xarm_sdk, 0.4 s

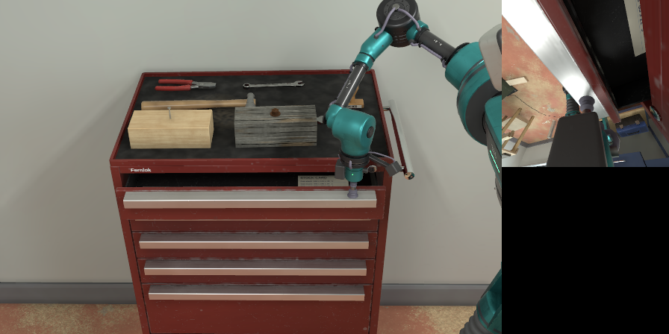R 312 -202 923, 0 4 -100, -25 -97 -4, 0. Camera 451 1037 1887, 6 -81 -58, -100 -5 -4
arm.set_servo_cartesian([311.7, -202.2, 923.3, -177.9, 0.4, -14.6])
arm.set_gripper_position(0)

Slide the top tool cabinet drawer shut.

arm.set_servo_cartesian([311.8, -258.4, 922.4, -180.1, -0.2, -15.2])
